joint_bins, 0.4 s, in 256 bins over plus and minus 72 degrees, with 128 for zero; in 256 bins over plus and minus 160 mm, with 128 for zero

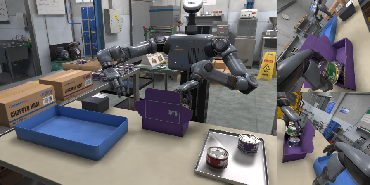R joints 62 50 -43 78 95 -57 -16, 716 -135 1017, 3 26 -97, 66 72 21, 90, tips 17 -6 124, 28 100 125, 6 100 125, -13 40 67. L joints 30 43 -26 113 39 -67 0, 637 165 966, 30 11 -95, -73 67 -15, 69, tips 17 -6 124, 28 -91 125, 6 -91 125, -13 -42 57. Torso joints 635. Base. Camera 1543 490 1371, -80 -50 -32, -52 85 -2

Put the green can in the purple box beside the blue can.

128 128 128 128 128 128 128 238 128 128 128 128 128 128 128 128 128 128 128 128 139 114 114 120 112 124 141 144 128 128 128 128 128 128 128 128 128 128 128 128 128 128 128 128
